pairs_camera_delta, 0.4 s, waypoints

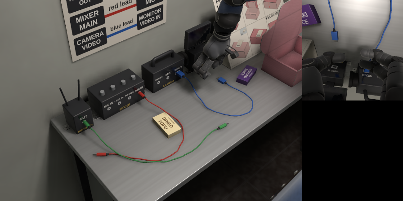R 222 -117 1330, -10 59 80, -74 50 -46, 33, tips 0 -28 158, 15 27 160, -15 28 160. Base. Camera 903, 0 -73 -68

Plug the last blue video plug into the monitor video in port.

position x=+82 y=+16 z=+28 rotation rx=-11.5 ry=+3.7 rz=-4.1 thumb thumb_x=+0 thumb_y=+0 thumb_z=+0 index index_x=+0 index_y=+0 index_z=+0 middle middle_x=+0 middle_y=+0 middle_z=+0 | base forward=+0 left=+0 turn_left=+0.0
